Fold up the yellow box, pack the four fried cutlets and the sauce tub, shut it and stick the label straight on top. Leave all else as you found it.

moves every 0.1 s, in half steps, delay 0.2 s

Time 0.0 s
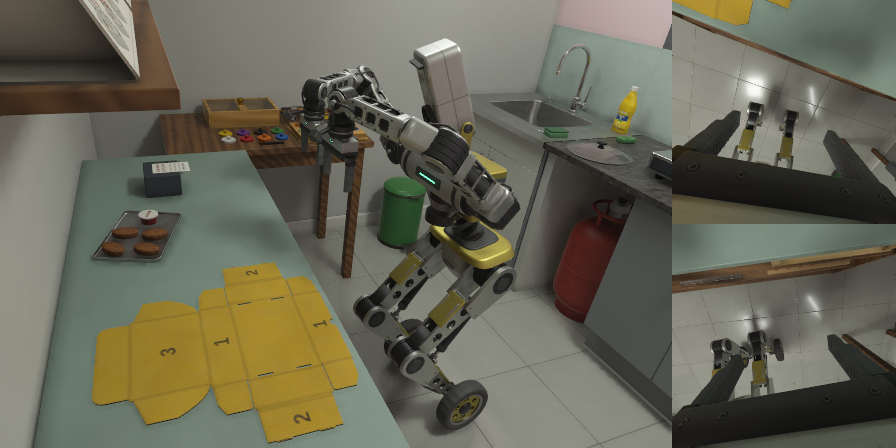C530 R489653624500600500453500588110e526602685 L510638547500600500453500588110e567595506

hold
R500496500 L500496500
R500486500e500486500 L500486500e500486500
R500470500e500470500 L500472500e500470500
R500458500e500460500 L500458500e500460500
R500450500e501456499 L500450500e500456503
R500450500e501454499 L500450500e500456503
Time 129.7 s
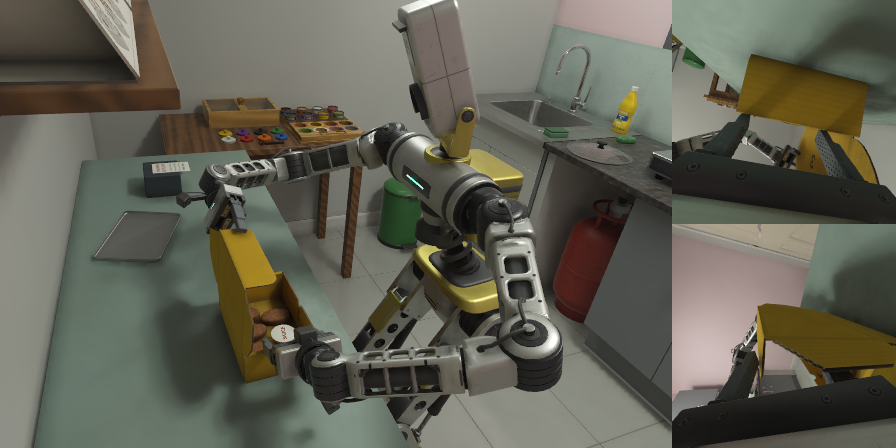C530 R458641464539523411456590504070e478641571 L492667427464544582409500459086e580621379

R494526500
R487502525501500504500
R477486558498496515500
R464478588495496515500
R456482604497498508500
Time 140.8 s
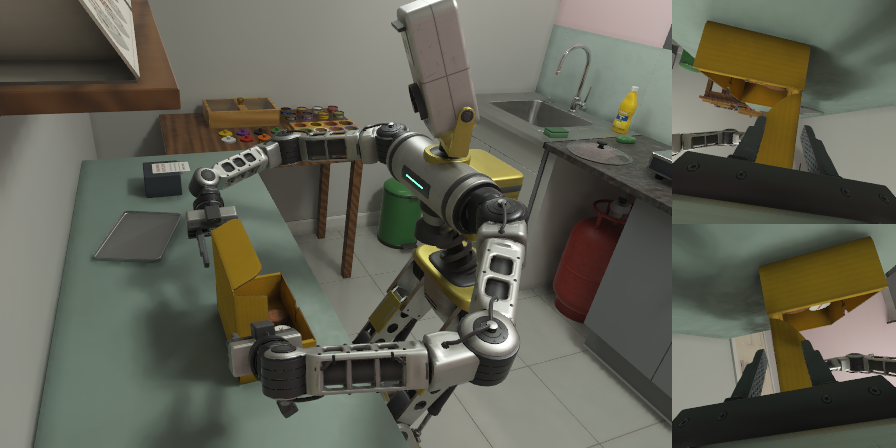C530 R448656470534547418592500538046e473626571 L476654412465547581407495462047e566623383

R447560456500518500500 L522478486469542552500e509484495
R486574433500502500500 L523476490468542555500e516488494
R516578419500492500500 L525476489468542555500e519492494
R529576415501490501500 L523476487468542555500e519492494
R524558433 L523476487467542553500e517486493
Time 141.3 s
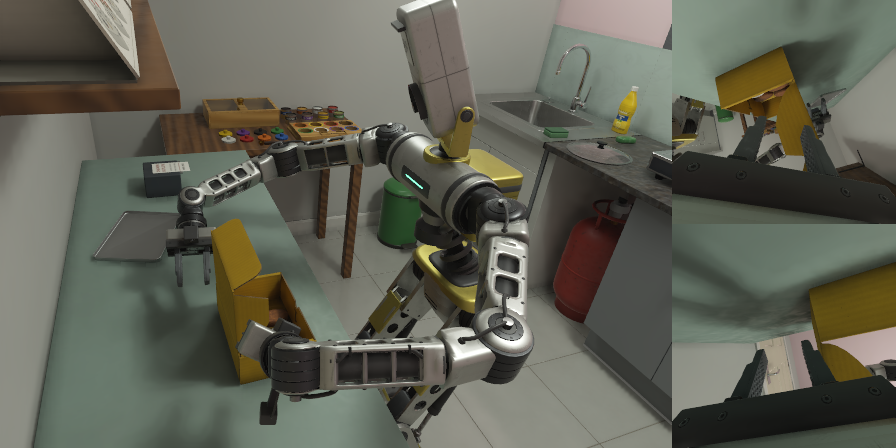C530 R436670463524547415596500527046e473631562 L483648407469555578415448503047e569620381

R512528468 L522474489467542553500
R503506495500500500500 L523474490470544553500
L520476490470544553500
L510478494471546552500
L497480503472550549500
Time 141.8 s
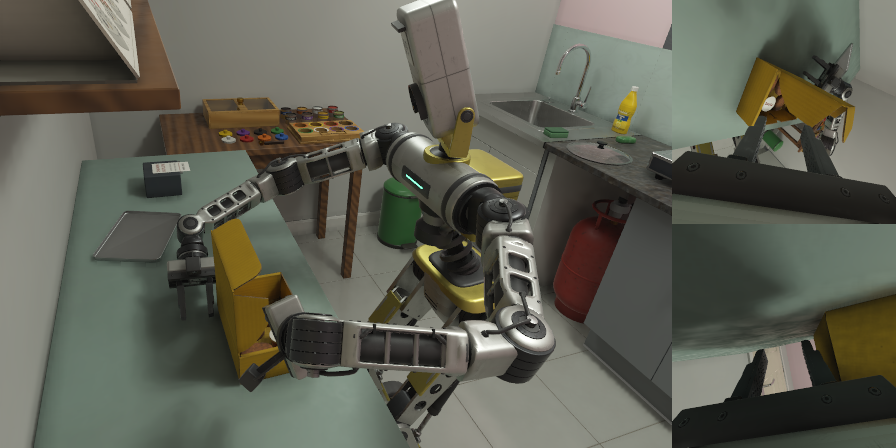C530 R440679452527547416595500531046e475637547 L489641403470563572460423550047e575618380

L488482511472552546500
L487480512473552545500
L487480509473554545500
L485480510473554548500e476488506
L485482510473554548500
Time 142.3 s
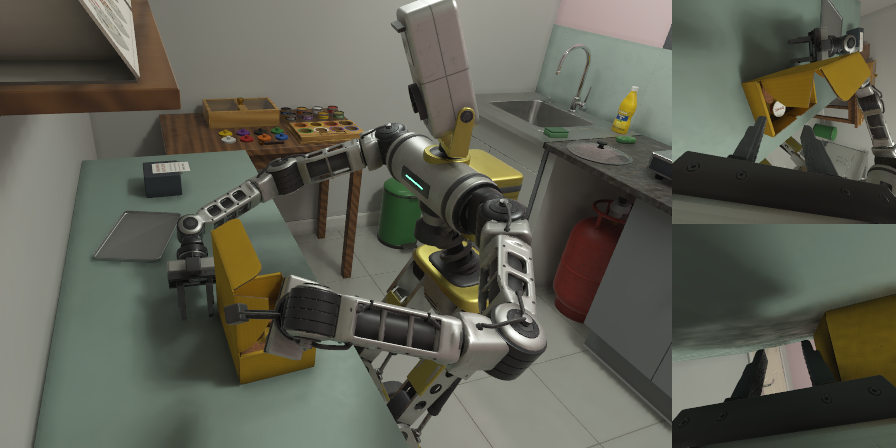C530 R440679452527547416595500531046e475637547 L488636405473569568523436574047e572617380

L485480510472552546500
L484482509473552545500
L484480509473554545500
L478476517477548534500
L466470531479538513500
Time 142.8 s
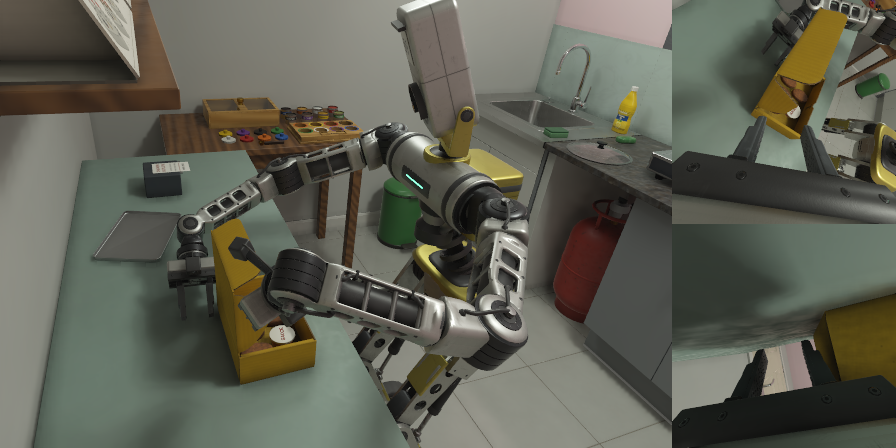C530 R440679452527547416595500531046e475636547 L483631407475574562578477559047e565615382

L449466548482524489500
L436464567485512471500
L437470585489504472500
L446484602495500486500e428464569
L452498609499498496500
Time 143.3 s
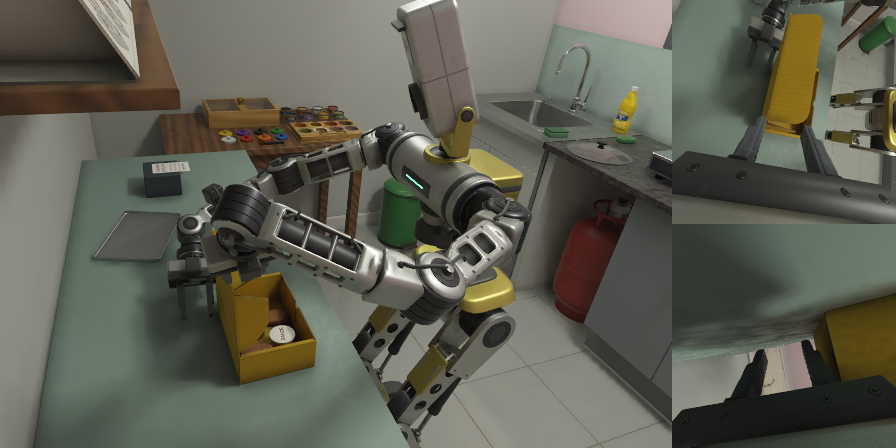C530 R440679452527547416595500531046e475636547 L471622419493584554590482539047e544606393

L454500613
L451500616
L449500615
L462500587
L483500542
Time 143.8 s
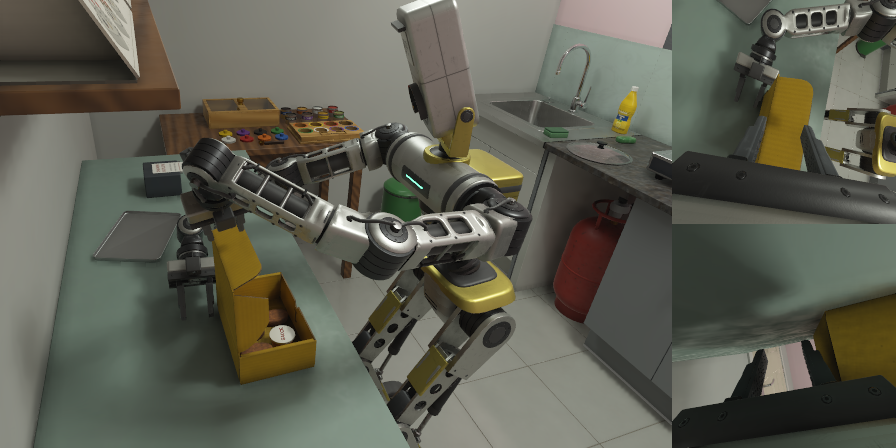C530 R440679452527547416595500531046e475636547 L457621449497585553589479540047e527601411

hold
L500500497
hold
hold
hold
R500498500
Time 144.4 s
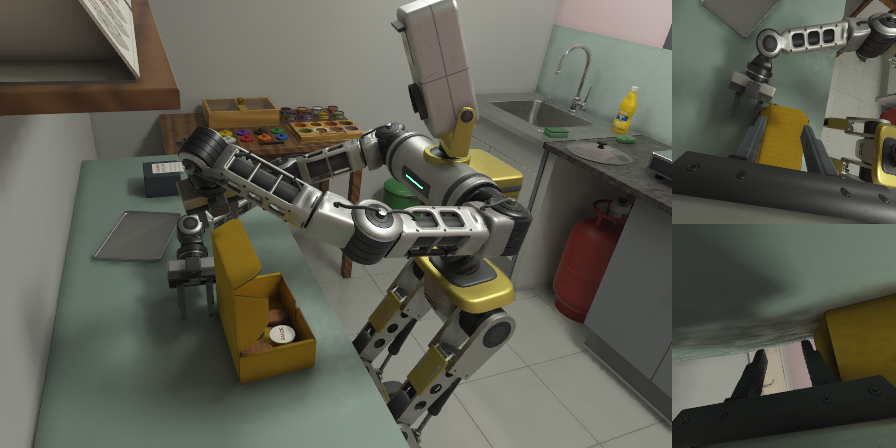C530 R440679452527547416595500531046e475637547 L453621458496585553589479540047e522600420

hold
R499498501
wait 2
R505500503500502500500 L500528503500502500500
R509500508500504500500 L501556504500504500500e505530485
L507564505e510536475
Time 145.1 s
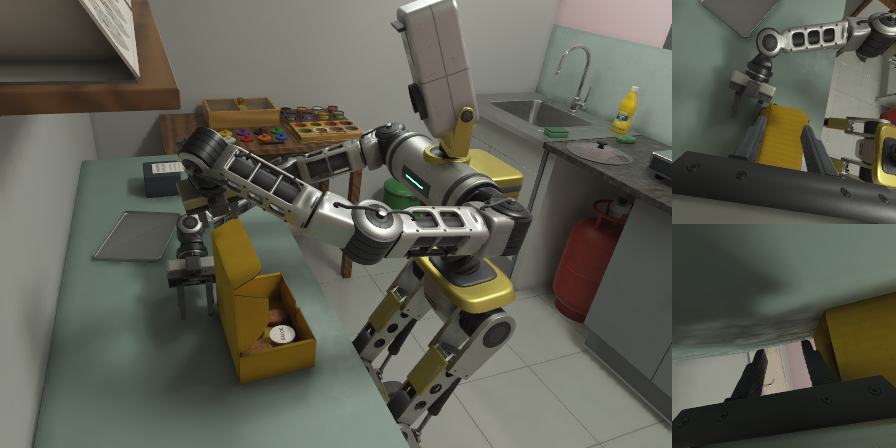C530 R440679452527547416595500531046e475636547 L453621458496585553589479540047e522600420

L517554507e515536468
L529548512494500500500e518530466
L540540515489502499500
R500500500 L546536518484502500500
L544538520480502502500
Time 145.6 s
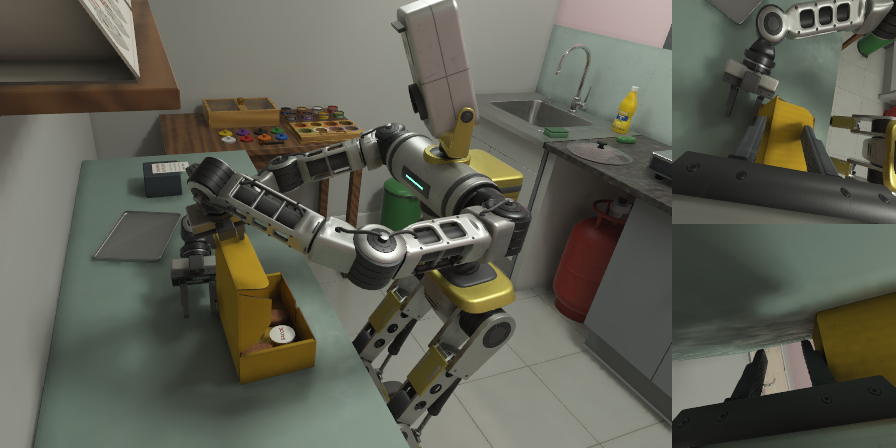C530 R441679453526547416596500530046e475637551 L457635460497585552590479539047e525608413

L542538517476504506497
L539538516475504508508
L533538513474502515500
L528538513473500521500
L522536510472498525500
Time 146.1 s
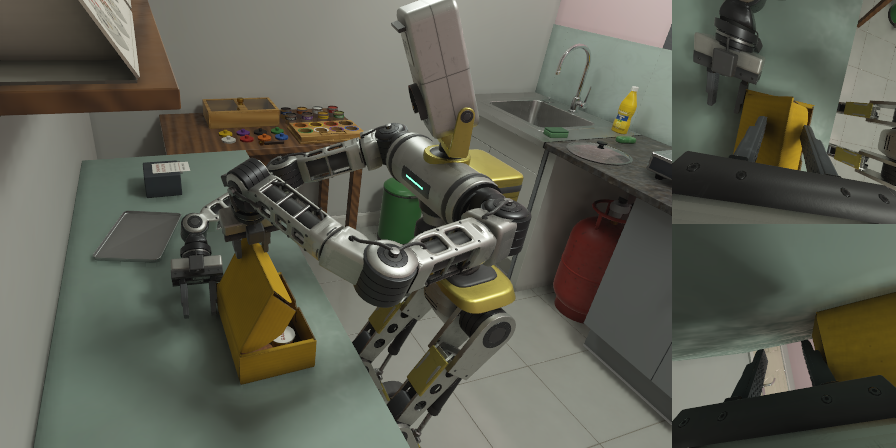C530 R441679453526547416596500530046e475637551 L468644465494593535592491539046e530611407

L521536508473498527500
L518538508473498527500e501488499
L514538506473498527500e495488507
L512536505473496527500e491498511
L510534505474496528500e486502518
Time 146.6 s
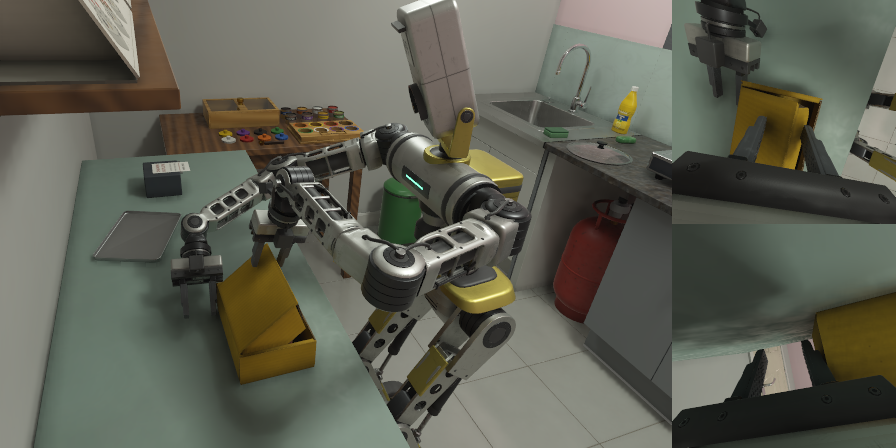C530 R441679453526547416596500530046e475637551 L475654468472595510589523539047e532609404

L512530505478496530500
L514524506486498529500
L514512506498500507500
L512502505508500482500
L511498504512500471500
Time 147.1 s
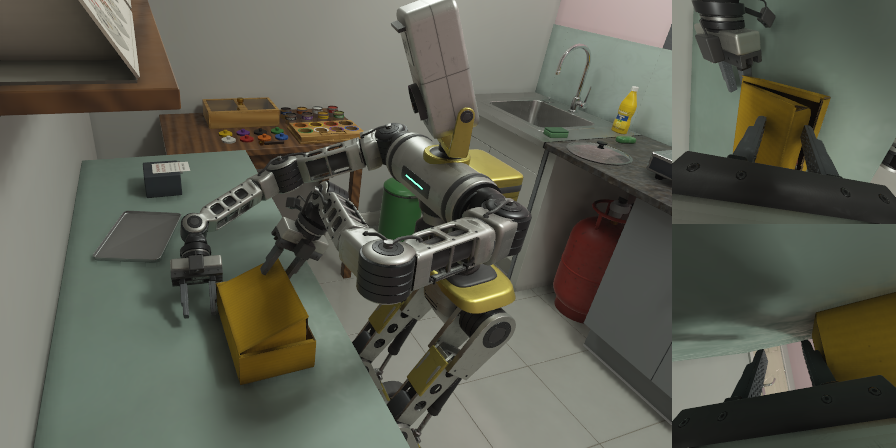C530 R441679453526547416596500530046e475637551 L478662469447584488578553533047e529610407

L511500504513502470500
L508500503508502479500
hold
hold
hold
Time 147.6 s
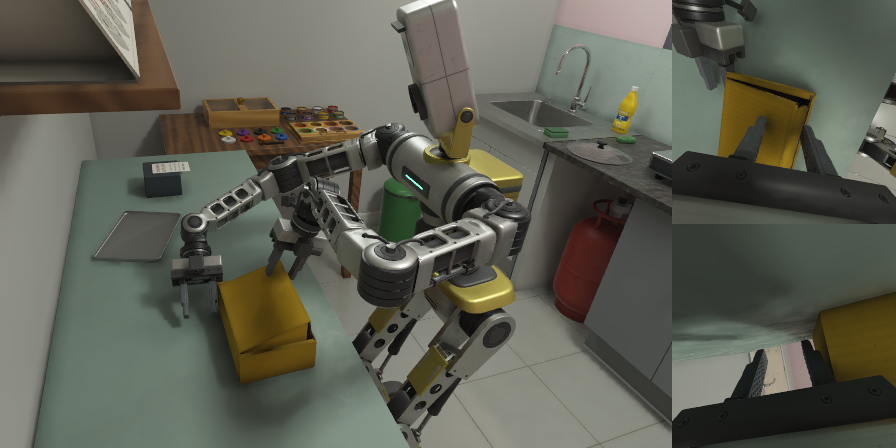C530 R441679453526547416596500530046e475637551 L481662470464593496586535537046e530610406

R485470537503500500500 L514518506500498500524
R471438573506502500500 L523534511
R475416589508504503500 L519538510
R490416589512504505500e495432590 L510534505
R502420592519504515500e504426595 L504530502
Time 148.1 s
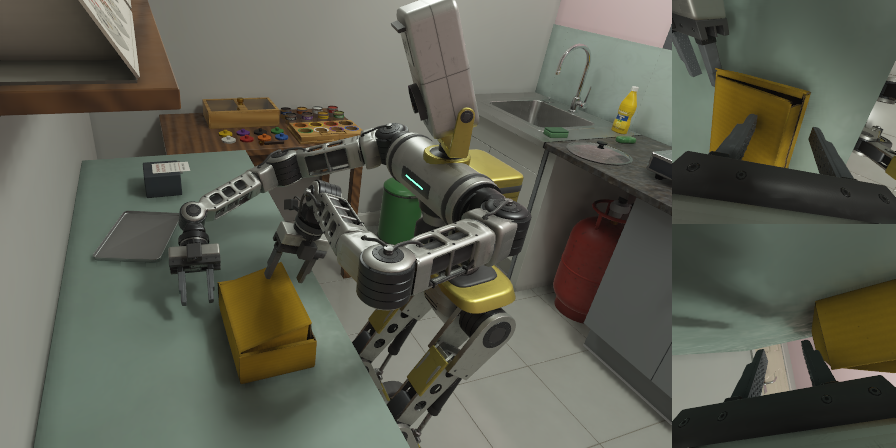C530 R438673461525549416596500529046e473633558 L484665472464593496586534537070e530612407

R508428597525504528500e517424597 L503524500
R515438604531506544500 L501518499
R517446610539506556500 L501512499
R522448612540506561500 L500508500
R519450603538506558500 L500500500
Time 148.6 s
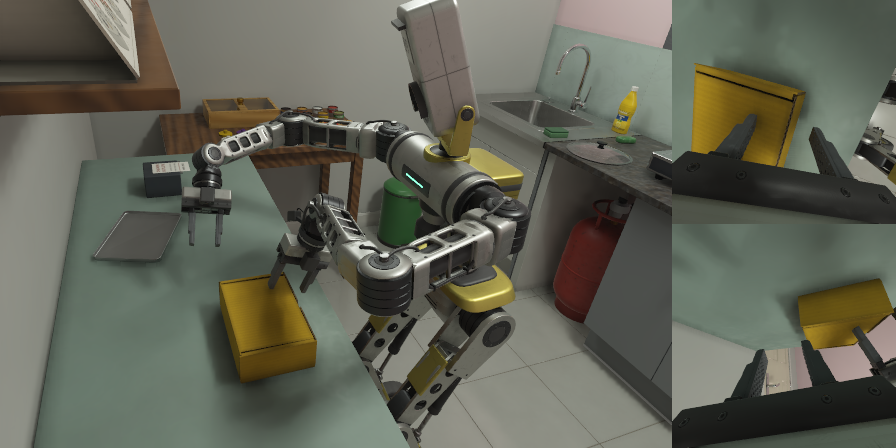C530 R438652486508568427595516525046e476613585 L485672472464593496586535537070e530615407

R509470564523504535500 L500468500
R503490521 L500434494503496497500
L496434469514476495500
L496454442526452490500
L495468425533438486500
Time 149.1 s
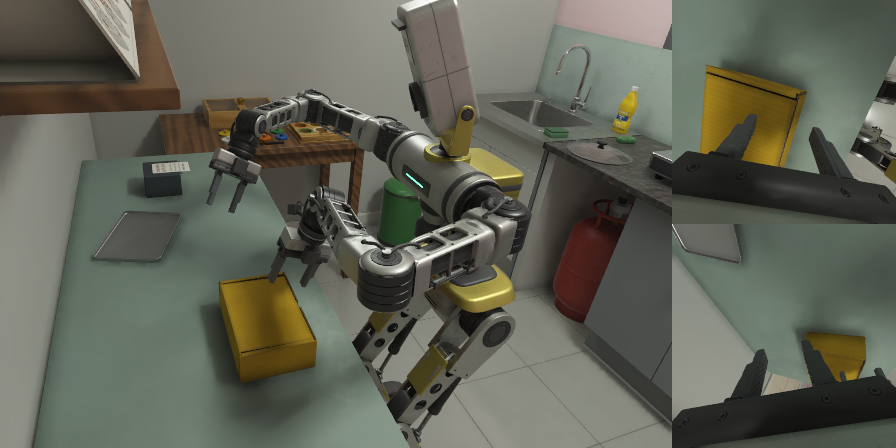C530 R441643507475580446584546528046e487604602 L485665472465593496586534538070e530612406

R499500499 L492472422536436487500
L492472422538434488500e558504451
L493472420536432487500e558498454
Re501496501 L492472422536434487500
L490470423536434487500
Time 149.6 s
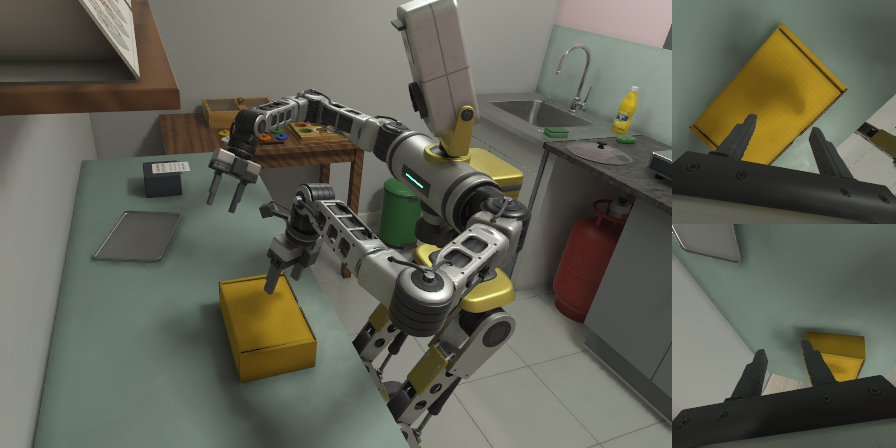C530 R441643507475580446585545529046e486604601 L484655453474596509554507584070e544613393

L491472420536434487500
L491474420536434487500
L489472421536434487500
L490472426535438488500
L494482454520462493500
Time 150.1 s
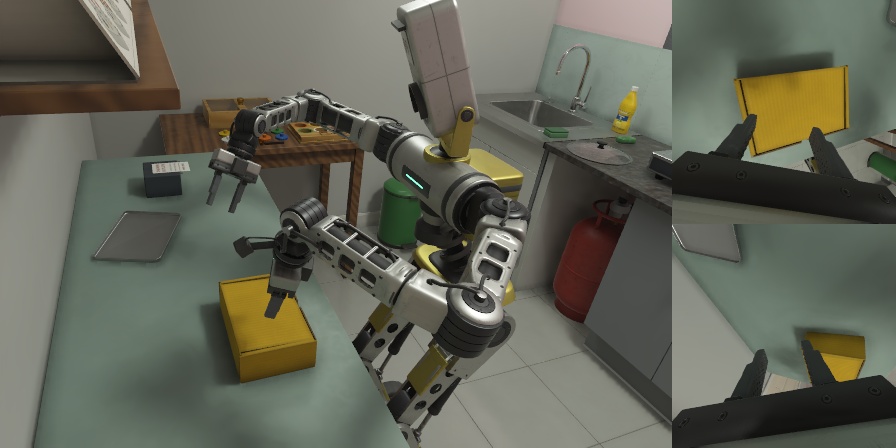C530 R441643507475580446585545529046e486604601 L482648431474593526493471596070e559613384

L498494486506486498500
hold
L500500500
hold
hold
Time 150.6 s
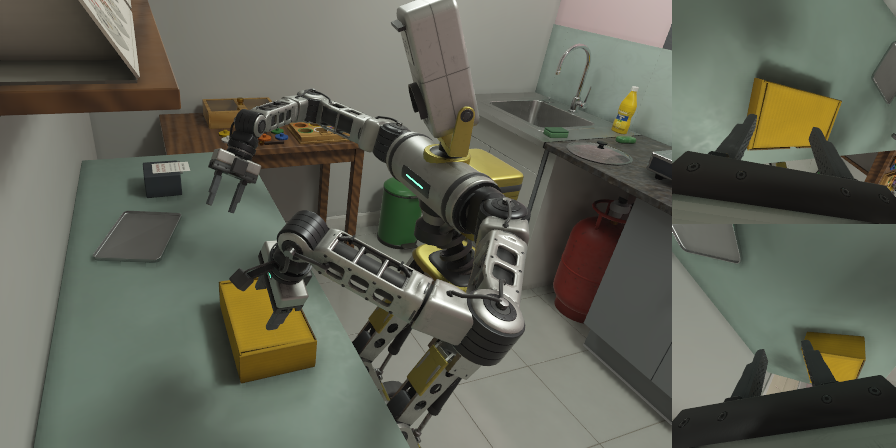C530 R441643507475580446585545529046e486604601 L481644421471590533464458583070e564613382

B500500505
B500500519
B500500537
R500500497 L502502496 B500500550
B500500555
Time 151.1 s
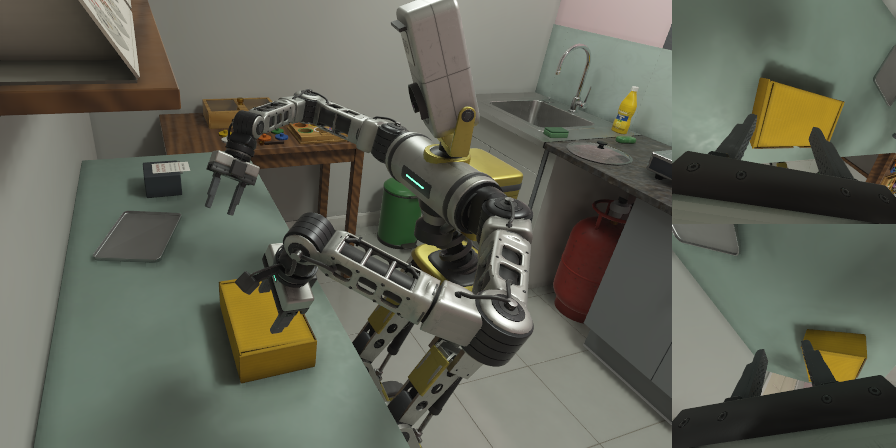C530 R441643502478580445583545532046e484604599 L484644418469590531461458582070e567613382

B500500550
R500500500 B500500537
B500500518
R500500503 L497500503
hold
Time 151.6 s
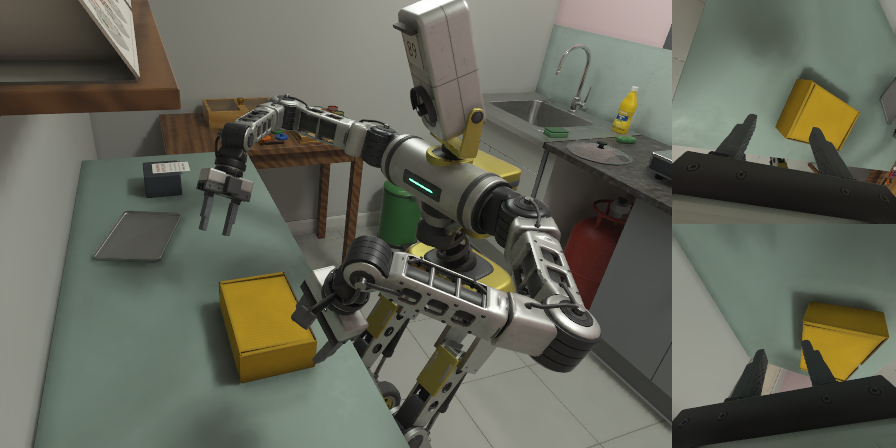C530 R444643478487581442577545546046e470604581 L501644403464590526448458574070e590613382

hold
R500500500
hold
hold
R485506553515476511510
R470512604530450522500
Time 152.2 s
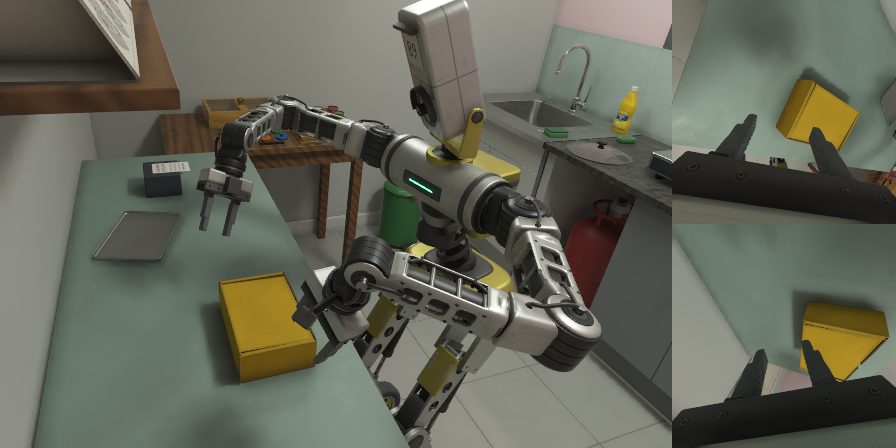C530 R444643479487580442577545545046e469604581 L501644403464590526448458574070e590613382

R463512627535440525500
R463514627537440523500
R463512627538440525500
R461512628537440526500
R460512629537440526500
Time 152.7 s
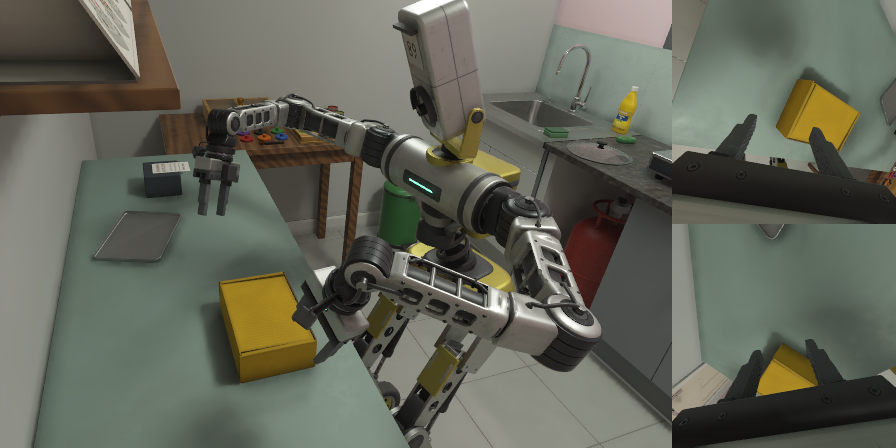C530 R436646506492592461538539584056e474606589 L501644403464590526448458574070e590613382

R458512628538440525500
R457510626538440525500
R457510626538440525500
R455510628537440526500
R456508625537440526500
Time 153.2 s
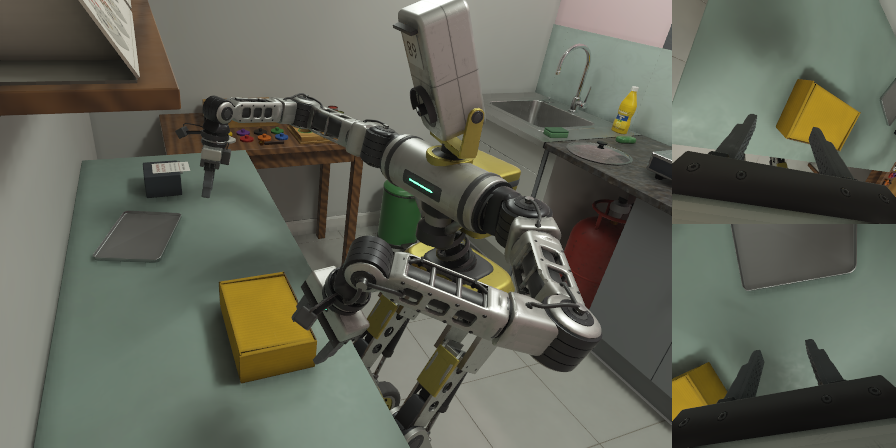C530 R424648541484598486479510597056e481608598 L501644403464590526448458574070e590613382

R456508625537440526500
R456508622537440526500
R456506622537440526500e546516531 Le501500501
R454506621538440525500
R454506621538440525500
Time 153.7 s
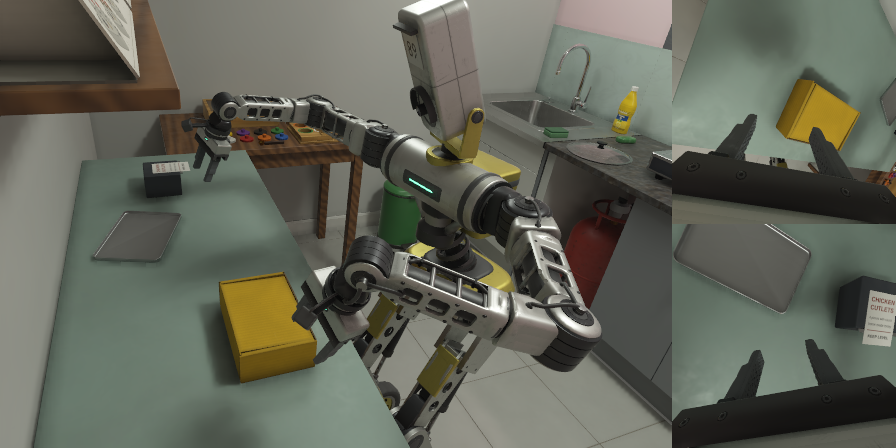C530 R411651574462593503433470568056e492610608 L501644403464590526448458574070e590613382

R455504618537440526500
R456504616537440526500
R456504614537442526500
R461504604533446525500
R466504591527452521500e496520496
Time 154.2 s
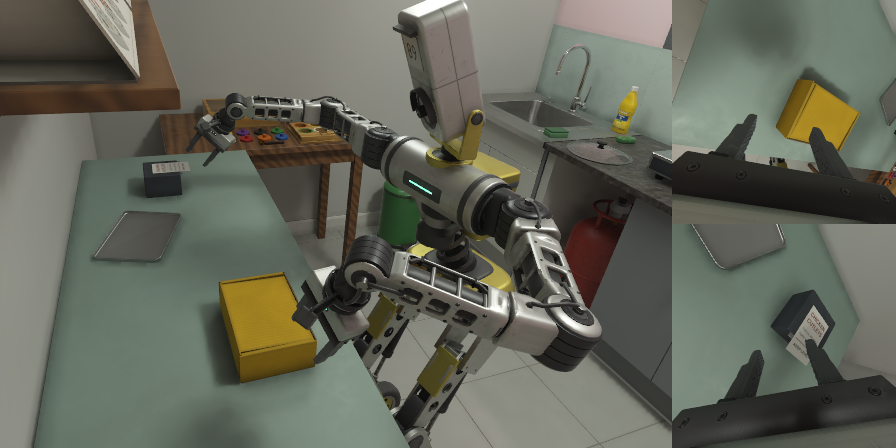C530 R399652606439579504422438510056e503613614 L501644403464590526448458574070e590613382

R472502571523462517500e488522492
R482500534514480509500
R495500510505494503500
hold
hold
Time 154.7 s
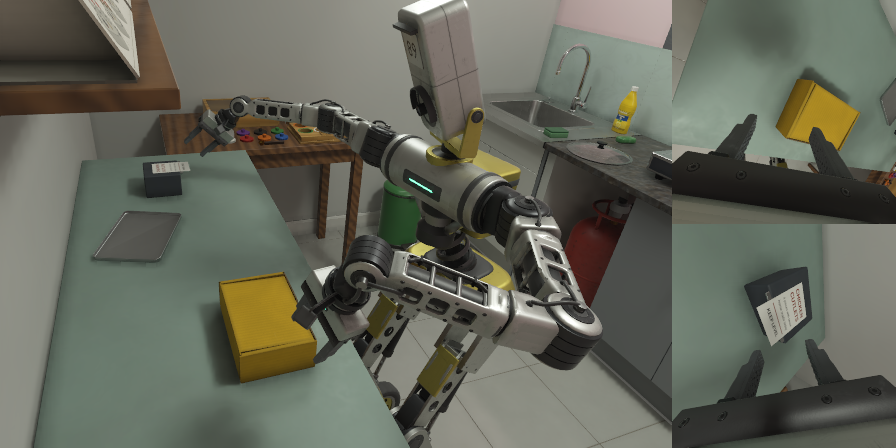C530 R391653624427569497434429473056e503615614 L501644403465590526448458574070e590612382

R482520492
R467540484
R463542482
R468534488
R472526490
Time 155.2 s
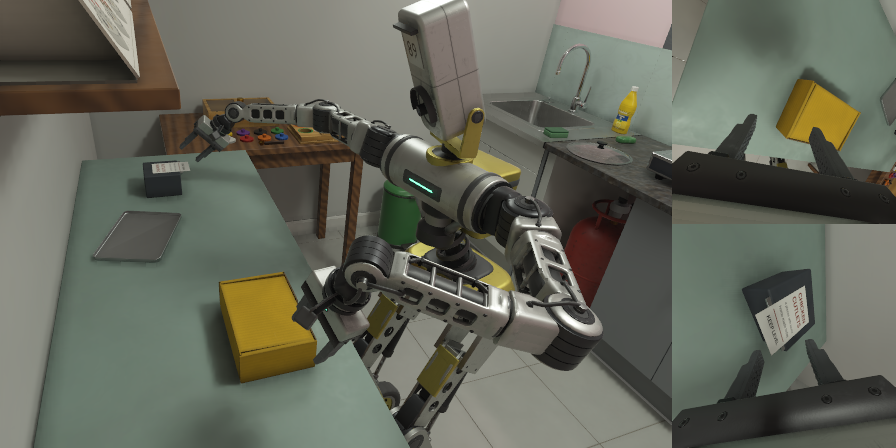C530 R387658622427569497434429473056e499615612 L501644403464590526448458574070e590612382

R475520490
R486512494
hold
hold
hold
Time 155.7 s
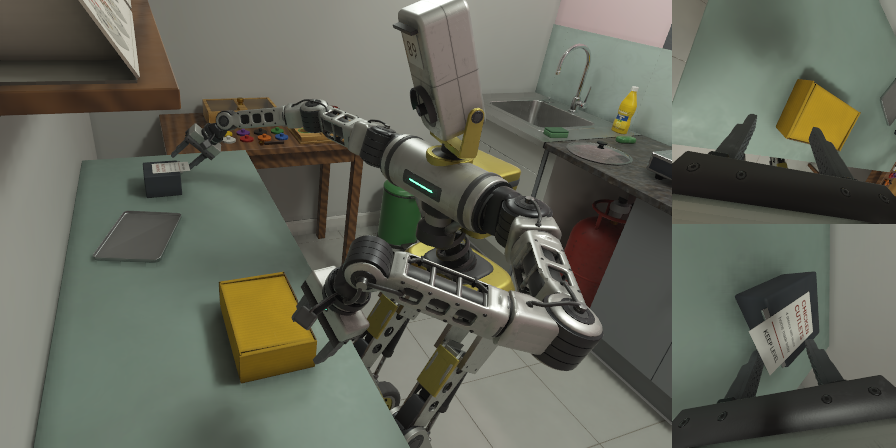C530 R381664620427569497434429473056e491612607 L501644403464590526448458574070e590612382

R500500500500500500460
R500500500500500500460
R492494494498498504463
R497502500500500500500
hold
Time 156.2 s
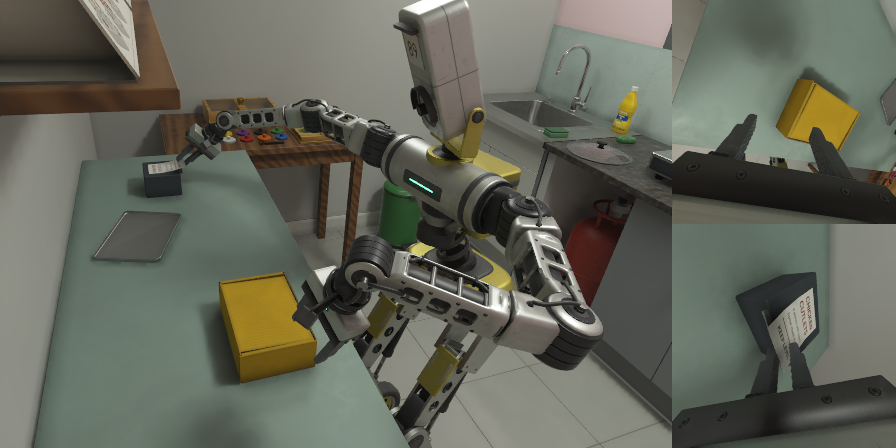C530 R381664619427569497435429473003e491612607 L501644403464590526448458574070e590612382

hold
R505510503
hold
hold
R504494504 L463512525512520508460
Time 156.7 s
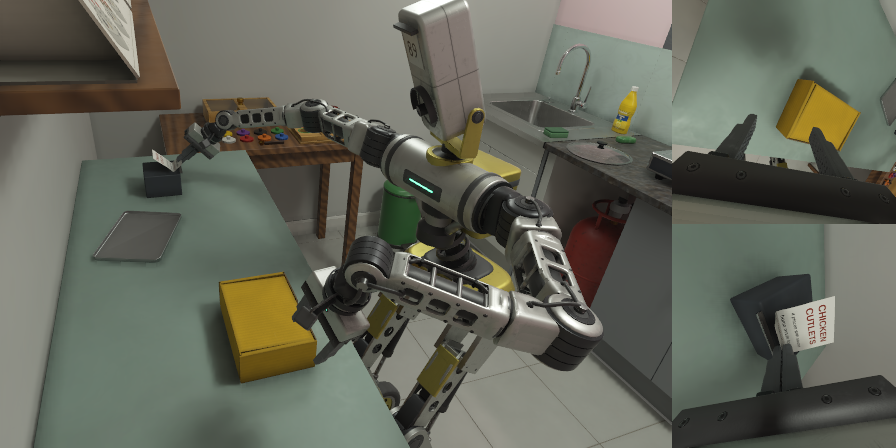C530 R381663619426567496436428474000e491612607 L501644403464590526448458574070e590612382

R500472503 L428522551525540513460
R490442498 L413528561529548514460
R488422492 L414526560529548517460
R493414483 L417526557529546517500
R502418469 L425524554526544517500
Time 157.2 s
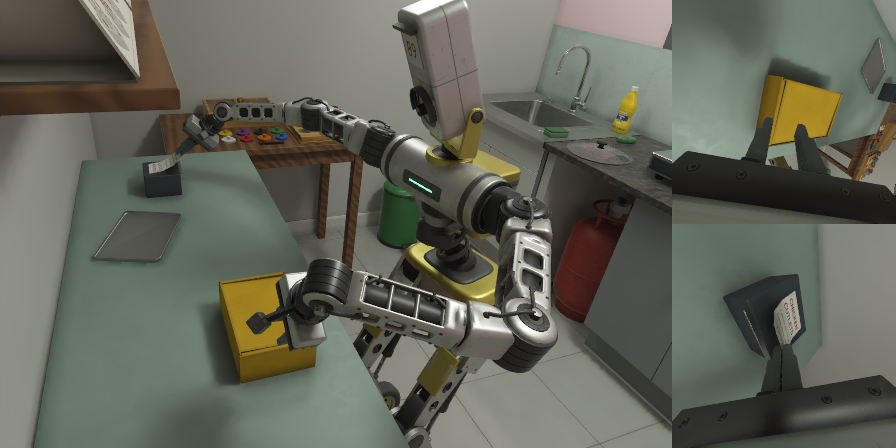C530 R380654619427569497435429473000e491612607 L486648413467580550474441577030e578618385

R520448445 L451516535516528512500
R542482420 L482506513507510505500
R555498403e548530527
R559502394
R559504389
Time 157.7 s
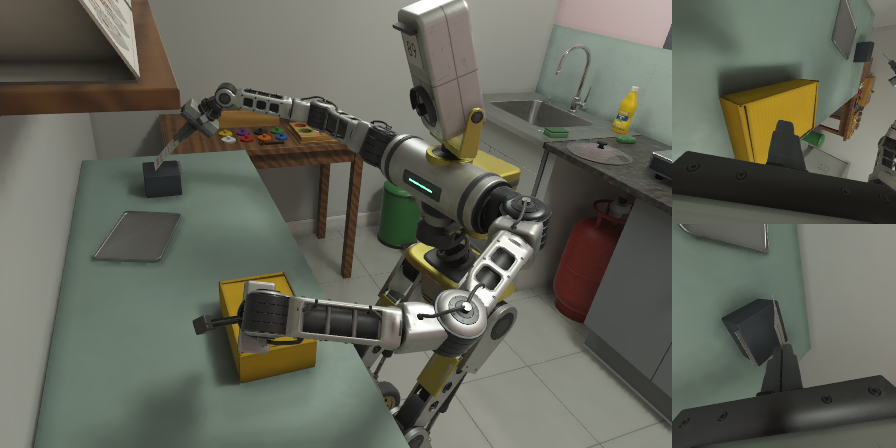C530 R386640605427569497434429473000e495613610 L473652422476567570500428569000e557624397

R562504389499498499500
R562504389
R562504389e504504502
R562506386e490502495
R561504387
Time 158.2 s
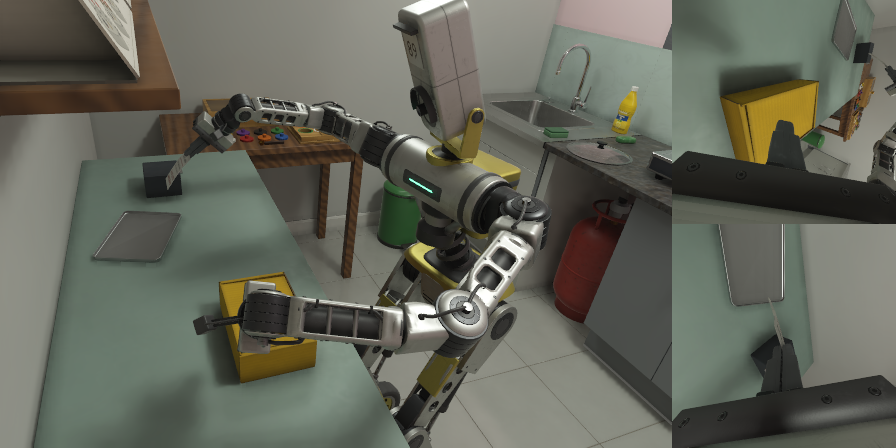C530 R402640576427568497435429473000e503617614 L473652422476567570500428569000e557624396

R561504387
R562504389
R560502390
R560502390
R560502390
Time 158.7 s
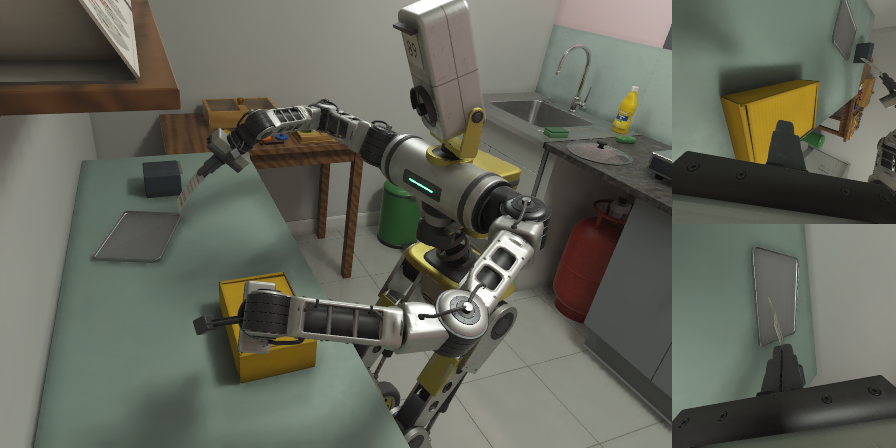C530 R420641546427568497435429473000e497614611 L473652422476567570500428569000e557624396

R560502390
R560502390e422456415
R560502390e424450396
R560500390e431454382
R562502389e440462372
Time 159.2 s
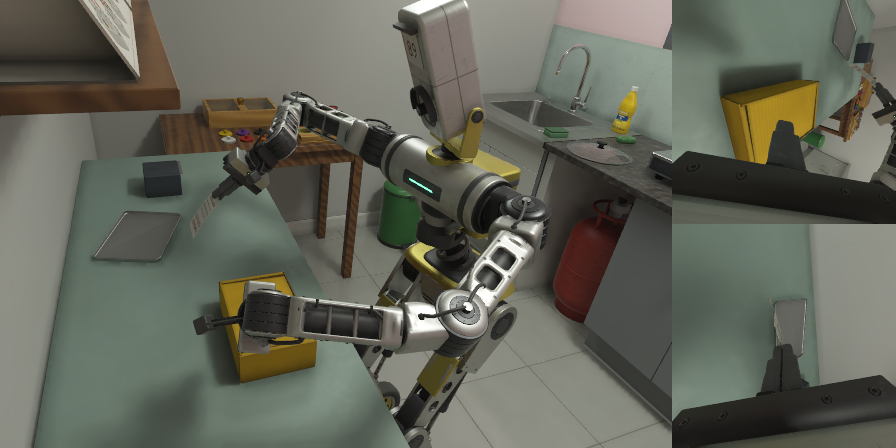C530 R437641517427568497435429473000e478604593 L473652422476567570500428569000e557624396

R562502389e453468363
R562502389e467474358
R562502389e485472356
R562502389e506460356
R562504389e524452361
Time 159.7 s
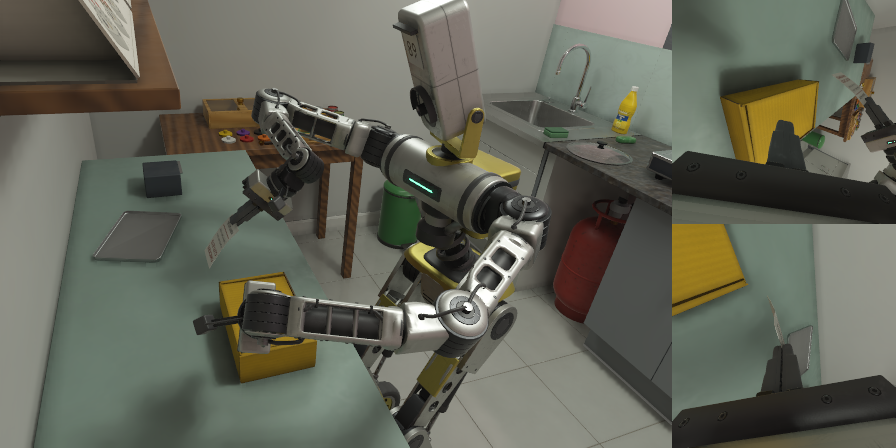C530 R454641487427569497435429473000e464594557 L473652422476567570500428569000e557624396

R560508390e539458366
R560514390e547474373
R562518392e550498381
R546514419e539508417
R522506464e518506466
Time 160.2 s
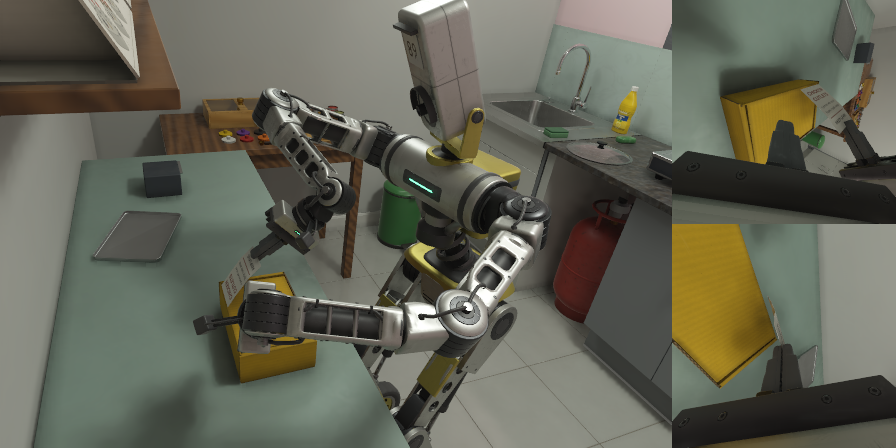C530 R471644458427568497435429473000e471584520 L473652422476567570500428569000e557624396

R503500495
hold
hold
R501512501 L498504507
R503532503500498500500 L494508521
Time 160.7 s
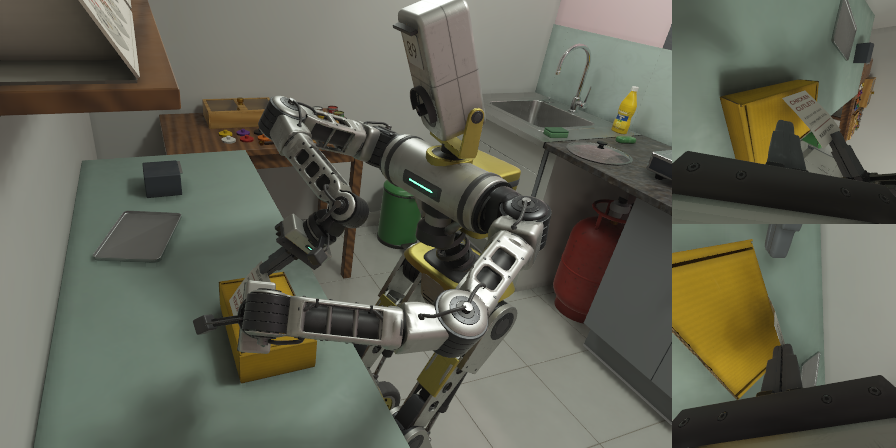C530 R475645450427569497435429473000e477585509 L473652422476567570500428569000e557624396

R511542506 L492512531
R521542508 L492512531
R525540510 L492512531
R524542509 L492512531
R518540508 L490514531500498500500
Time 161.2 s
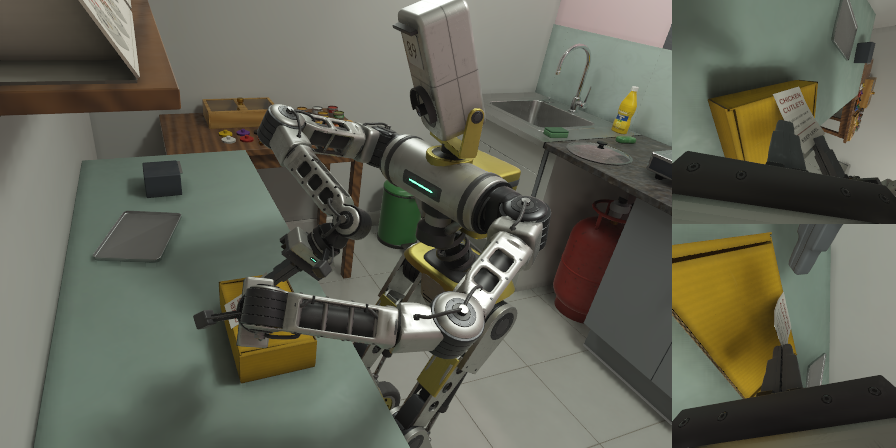C530 R478654452427569496435429473000e476589507 L471655428475567570500428569000e556626397

R514538506 L488516529
R508534503 L490516528
R505530503 L490516528e491502508
R504520502 L490516528
L489518526
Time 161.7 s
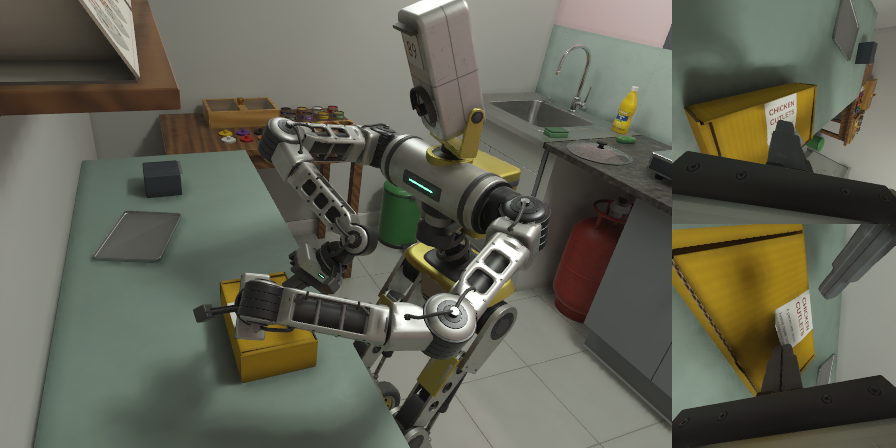C530 R482663454427568496435429473000e477596504 L469659436475567570499428569000e554629400

L489524523
L490526519
L494526511
L497524503
L499516499
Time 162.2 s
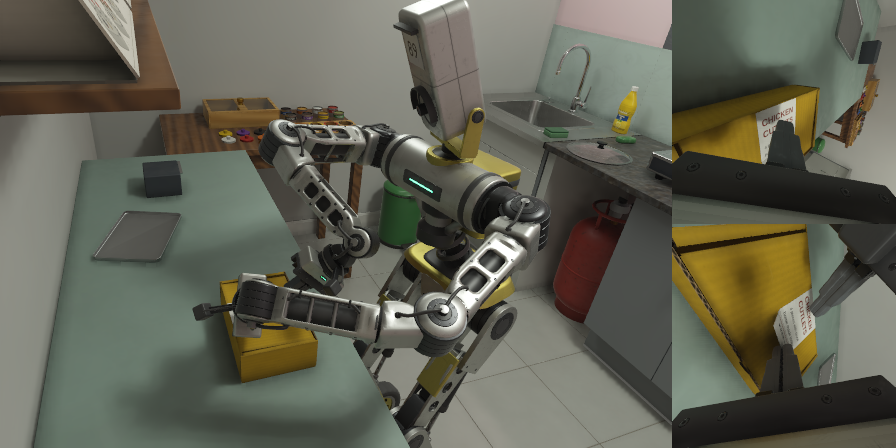C530 R483665454426567496436428474002e477597503 L466664443475567569499428569000e552631402

L499508499
hold
hold
R499502499500500500500
hold
hold
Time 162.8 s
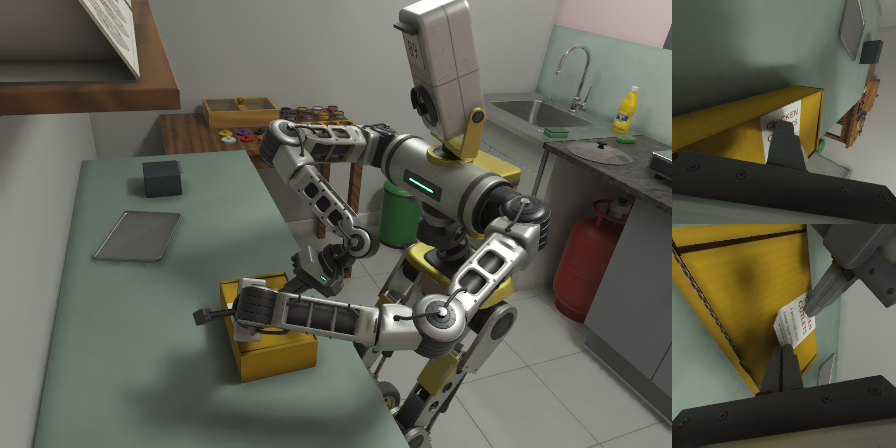C530 R483665454426567496436428474002e477597503 L466667443475567570499428569000e552632403

hold
R499502499500500500500
hold
R500502500
hold
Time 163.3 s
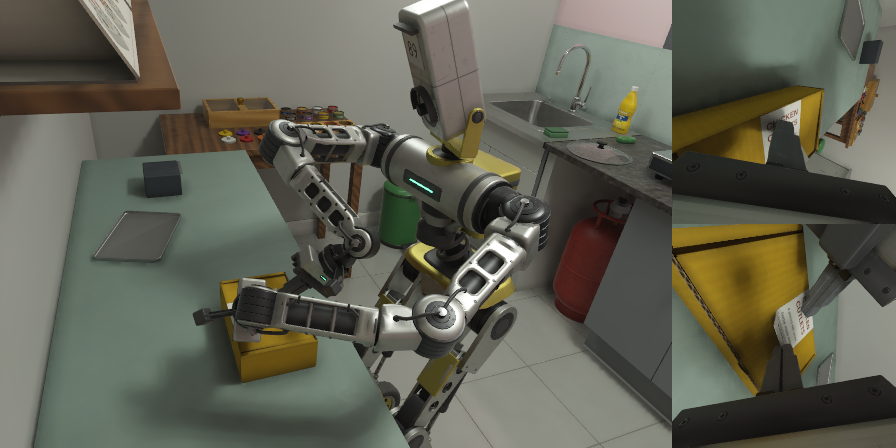C530 R482664454425566495437426475001e478597502 L466667443475567570499428569000e552632403

R500504500502500496512
hold
hold
hold
hold
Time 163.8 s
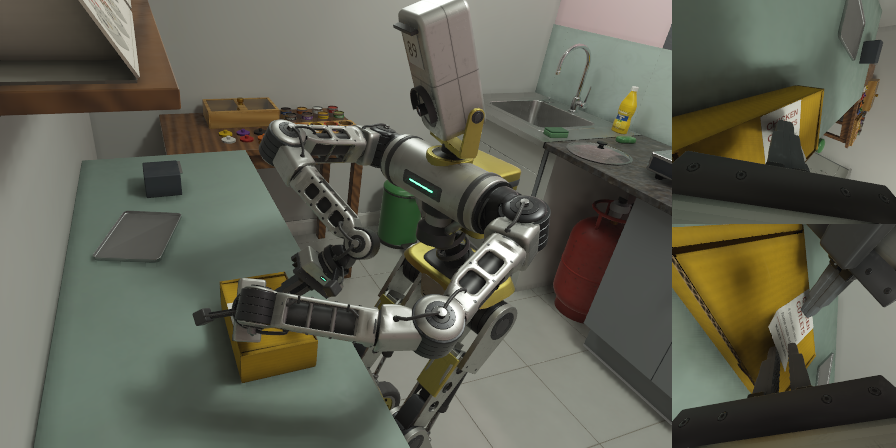C530 R482664454425566495437427474013e478597502 L466667443475567570499428569000e552632403

R508500503502500496500
R517498507503498495500
R529490512502498496500e509484495
R537482515e518466490 L499508499
R519472539e512440511
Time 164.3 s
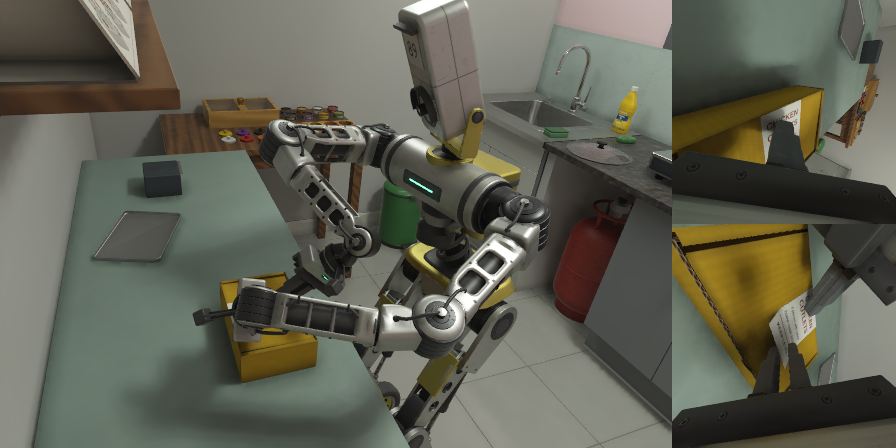C530 R484664455427568496435429473013e477597503 L466667443475567570499428569000e552632403

R484466573e488432550
R462462593e469442583 L503498503
R457462597 L505486509
R458460594 L521486527
R458460594 L543494545
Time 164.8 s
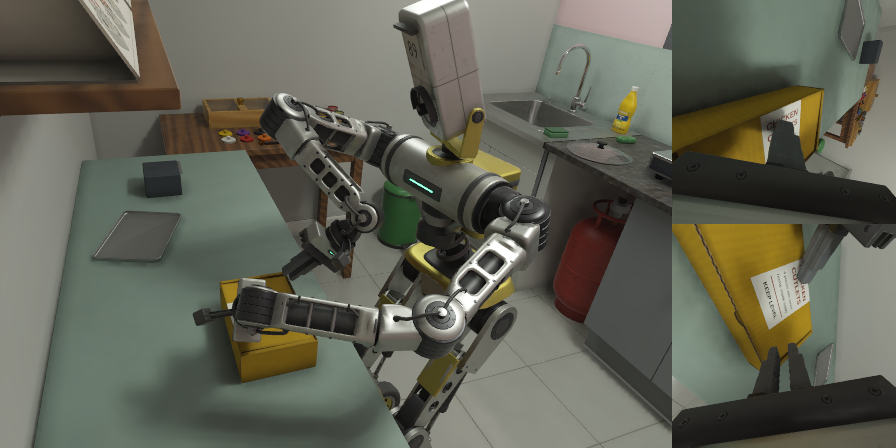C530 R485656469427568495435429473013e476583511 L466666443475567570499428569000e552632403

R472472568 L542510538
R488488529 L520520517
L503518500
hold
L503498500
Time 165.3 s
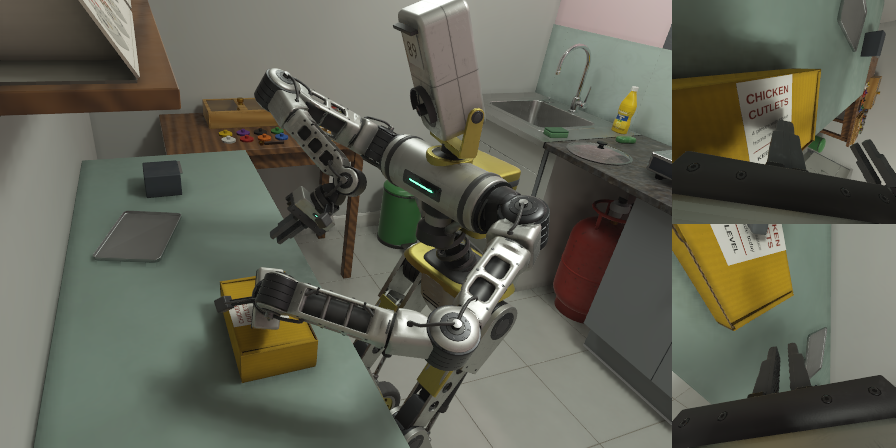C530 R476648488427569495435429473013e470577535 L473667451475568569499428570000e558635399

L507486502
L532486512
L558494523e544500471
L553510520
L524520509
